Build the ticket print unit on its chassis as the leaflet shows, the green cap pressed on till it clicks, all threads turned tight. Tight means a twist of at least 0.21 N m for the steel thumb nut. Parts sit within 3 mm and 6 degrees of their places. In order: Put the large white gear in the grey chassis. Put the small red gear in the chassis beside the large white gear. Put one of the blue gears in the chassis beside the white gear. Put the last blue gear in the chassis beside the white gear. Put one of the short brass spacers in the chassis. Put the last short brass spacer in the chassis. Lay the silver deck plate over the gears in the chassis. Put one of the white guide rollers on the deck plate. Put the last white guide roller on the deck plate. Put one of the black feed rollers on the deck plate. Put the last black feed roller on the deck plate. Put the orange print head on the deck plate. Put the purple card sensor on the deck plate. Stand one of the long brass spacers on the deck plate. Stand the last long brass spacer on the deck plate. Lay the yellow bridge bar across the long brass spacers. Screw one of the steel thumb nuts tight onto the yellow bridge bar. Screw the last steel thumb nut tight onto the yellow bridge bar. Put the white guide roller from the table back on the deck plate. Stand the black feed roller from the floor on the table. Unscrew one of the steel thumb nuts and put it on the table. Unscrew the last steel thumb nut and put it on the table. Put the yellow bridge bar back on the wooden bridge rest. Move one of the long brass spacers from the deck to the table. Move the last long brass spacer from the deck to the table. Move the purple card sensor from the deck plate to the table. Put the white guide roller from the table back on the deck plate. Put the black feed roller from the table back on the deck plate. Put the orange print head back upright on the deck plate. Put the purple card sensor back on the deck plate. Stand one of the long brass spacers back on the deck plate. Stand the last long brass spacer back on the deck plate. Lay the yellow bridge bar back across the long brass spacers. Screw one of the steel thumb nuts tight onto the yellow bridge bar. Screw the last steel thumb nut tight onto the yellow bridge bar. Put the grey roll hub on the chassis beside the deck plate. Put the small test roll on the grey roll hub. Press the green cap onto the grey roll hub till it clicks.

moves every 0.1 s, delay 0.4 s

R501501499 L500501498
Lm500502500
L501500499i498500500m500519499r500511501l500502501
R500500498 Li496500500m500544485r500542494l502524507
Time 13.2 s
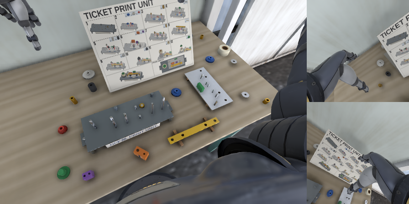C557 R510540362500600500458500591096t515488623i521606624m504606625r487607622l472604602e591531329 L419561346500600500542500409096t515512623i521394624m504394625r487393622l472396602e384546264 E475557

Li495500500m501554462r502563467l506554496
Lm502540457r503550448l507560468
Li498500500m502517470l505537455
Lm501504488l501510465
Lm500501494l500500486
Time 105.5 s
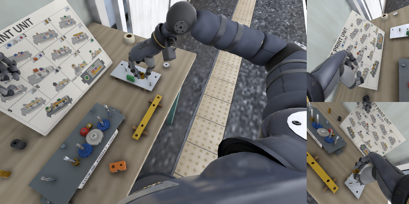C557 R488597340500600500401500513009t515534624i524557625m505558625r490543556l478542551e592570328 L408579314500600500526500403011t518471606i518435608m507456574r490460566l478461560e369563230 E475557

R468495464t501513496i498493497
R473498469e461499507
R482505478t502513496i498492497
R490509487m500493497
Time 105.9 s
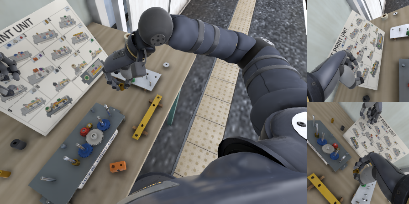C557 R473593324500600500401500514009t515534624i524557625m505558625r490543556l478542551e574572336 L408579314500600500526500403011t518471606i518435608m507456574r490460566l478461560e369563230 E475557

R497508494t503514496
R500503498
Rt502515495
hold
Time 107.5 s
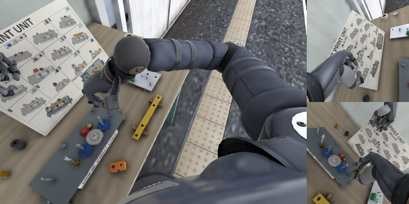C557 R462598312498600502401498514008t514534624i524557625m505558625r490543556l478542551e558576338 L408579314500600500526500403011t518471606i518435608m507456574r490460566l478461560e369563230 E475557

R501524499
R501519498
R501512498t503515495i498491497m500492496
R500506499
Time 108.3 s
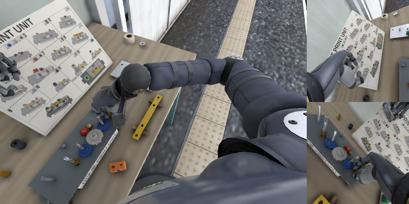C557 R462616312498600502401498514008t514534624i524557625m505558625r490543556l478542551e562585333 L408579314500600500526500403011t518471606i518435608m507456574r490460566l478461560e369563230 E475557

Rt500499500i500501500m500501500
Rt500498500i500502500m500502500
Rt500497500i500503500m500503500
Rt500496500i500504500m500504500
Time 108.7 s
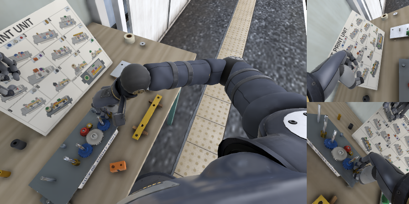C557 R462616312498600502401498514009t515534624i523557625m505558625r490543556l478542551e562585333 L408579314500600500526500403011t518471606i518435608m507456574r490460566l478461560e369563230 E475557

Ri500506500m500506500r500498504l500499501
Rm501504500r500499504l501498505
R500499499t501497500i500504500m501504500r500498507l500499504 L500499499
R501491502500499500500t501489500i500511500m501511500r500500504l500499503 L500493498
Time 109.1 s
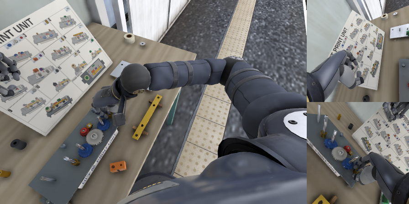C557 R462616312498600502401498514015t514531624i523561625m505561625r490543556l478542551e562585333 L408579314500600500526500403011t518471606i518435608m507456574r490460566l478461560e369563230 E475557

R503484508500497500500t500483500i500517500m500517500r500500503l500500502 L499484497500499500500
R506484518500491500500r500500502 L494475493500496500500
R508489525500485499500t500492500r500500502l500500502 L488469489500492500500
R508493526500482500500r500500502 L481467484500488500500
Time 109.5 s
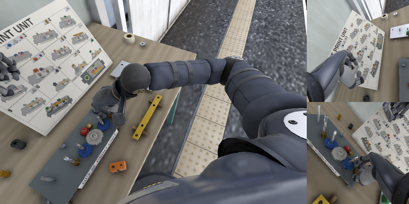C557 R462616312498600502401498514025t515527624i524567625m506567625r490541562l478540555e562585333 L408578314500600500526500403011t518471606i518435608m507456574r490460566l478461560e369563230 E475557

R507496523500481500500l500500502 L476469480500486500500
R507498521500481500500r500499501l501500501 L474474478500487500500
R507499521500481500500r500499501l501500501 L476482479500490500500e496486483
R507500521500480500500 L483494485500494500500e497489483
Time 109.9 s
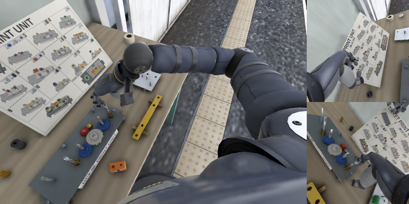C557 R464610319499600502400499502055t515512624i524582625m506582625r490541564l478540557e566579335 L405569312500600500531500405011t518471606i518435608m507456574r490460566l478461560e369559231 E475557

R507501521500480500500 L491503491e498495487
R506501521500480500500 L497506496e500501497
R506501521500480499500 Le500503502
R507500521500481499500
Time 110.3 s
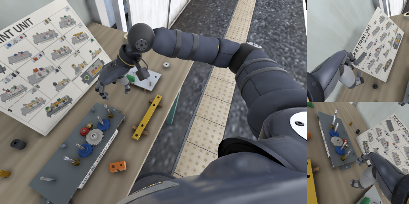C557 R467608331498600501404499471057t515511624i524583625m506583625r490540566l479540559e569575336 L393557303500600500549500413011t518471606i518435608m507456574r490460566l478461560e367552225 E475557

R507501521500481499500
R507501521501480500500
R507501521501480500500
R507502521501480499500
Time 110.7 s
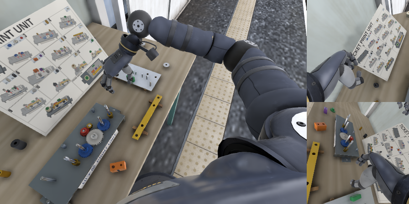C557 R470609340499600500417499444057t515511624i524583625m506583625r490540566l479540559e566574337 L392559302500600500550500413011t518471606i518435608m507456574r490460566l478461560e366551220 E475557

R507503522500481499500
R507504524500483500500
R508507525501486500500
R507510520501492500500
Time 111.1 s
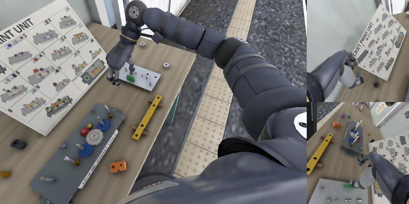C557 R473609350499600500436499423057t515511624i524583625m506583625r490540566l479540559e559573338 L392559302500600500550500413011t518471606i518435608m507456574r490460566l478461560e366551220 E475557

R505512513
R504509506
R502504501501500499500
hold
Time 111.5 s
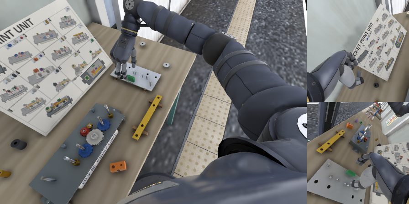C557 R475611359499600499455499411057t515511624i524583625m506583625r490540566l479540559e549570340 L392559302500600500550500413011t518471606i518435608m507456574r490460566l478461560e366551220 E475557

hold
R501508498
R502515499
R502519499500500501500
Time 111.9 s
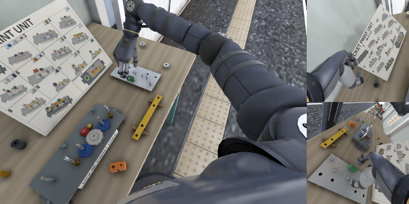C557 R476614363500600500457500410057t515511624i524583625m506583625r490540566l479540559e547570339 L392559302500600500550500413011t518471606i518435608m507456574r490460566l478461560e366551220 E475557

R502516499
R501510498
R501504498
hold
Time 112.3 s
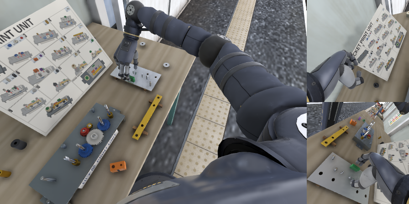C557 R476618364500600500457500410057t515511624i524583625m506583625r490540566l479540559e547572339 L392559302500600500550500413011t518471606i518435608m507456574r490460566l478461560e366551220 E475557

hold
hold
Rt500504500i500496500m500496500
Rt500505500i500495500m500495500
Rt500505500i500495500m500495500
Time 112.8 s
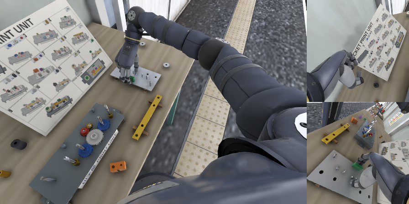C557 R477622364499600500457500410057t515511624i524583625m506583625r490540566l479540559e547574338 L392559302500600500550500413011t518471606i518435608m507456574r490460566l478461560e366551220 E475557

Rt500504500i500495500m500495500
Rt500504500i500495500m500495500
Rt500504500i500495500m500495500
Rt500501500i500499500m500499500
Rt501510499i500496499m500496499r500500499l500500499
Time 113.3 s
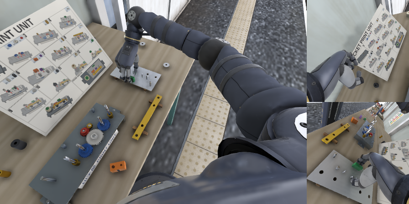C557 R477622364499600500457500410047t515516624i524578625m506578625r490540566l479540559e547574338 L392559302500600500550500413011t518471606i518435608m507456574r490460566l478461560e366551220 E475557

Rt502519496i499491498m500492497r500500497l500500497
Rt502525494i499488497m500489496
Rr500500497l501501498
Rt502524494i499486498m499487497r500500497l501501498
Ri499487498m499488497l501501498
Rr500500497l500500498
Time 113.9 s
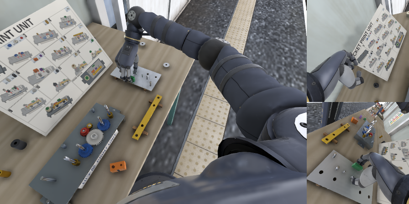C557 R477622364499600500457500410041t515519624i524575625m506575625r490540565l479540558e547574338 L392559302500600500550500413011t518471606i518435608m507456574r490460566l478461560e366551220 E475557

hold
Rr500501497l500500498
hold
hold
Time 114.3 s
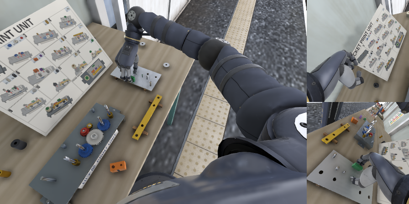C557 R477622364499600500457500410039t515520624i524574625m506574625r490540560l479541554e547574338 L392559302500600500550500413011t518471606i518435608m507456574r490460566l478461560e366551220 E475557

R501490498r500501498l500501498
R501479498e495487504
R499464496501502500500
R497455491501504500500r499501499
R493455484500510500500
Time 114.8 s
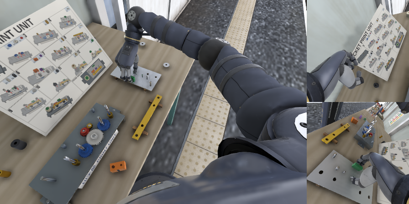C557 R477622364499600500457500410039t515520624i524574625m506574625r490541558l479541552e547574338 L392559302500600500550500413011t518471606i518435608m507456574r490460566l478461560e366551220 E475557

R491463479500515500500
R490473477500518500500
R489480477500519500500
R489486477499519500500e508497500
